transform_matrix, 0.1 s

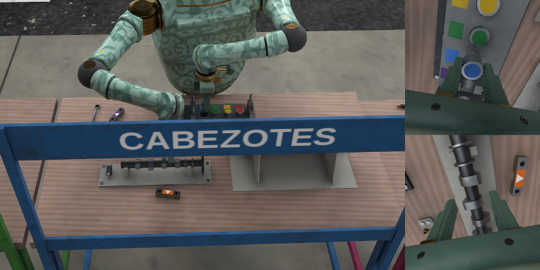R 497 -276 112, -1 0 -100, 96 -28 -1, 48. L 318 -91 126, -1 1 -100, 96 -28 -1, 29. Base. Camera 1639 -571 1359, -67 24 -70, 32 95 1
right matrix: 0.283 0.959 -0.014 0.497 0.959 -0.283 -0.001 -0.276 -0.005 -0.013 -1.000 0.112; gripper: 0.048
left matrix: 0.283 0.959 -0.005 0.318 0.959 -0.283 0.014 -0.091 0.012 -0.009 -1.000 0.126; gripper: 0.029
base: 0.000 0.000 0.000

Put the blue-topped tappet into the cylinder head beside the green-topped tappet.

right matrix: 0.283 0.959 -0.013 0.497 0.959 -0.283 -0.001 -0.275 -0.004 -0.012 -1.000 0.112
left matrix: 0.282 0.959 -0.003 0.317 0.959 -0.282 0.006 -0.098 0.004 -0.005 -1.000 0.113; gripper: 0.025
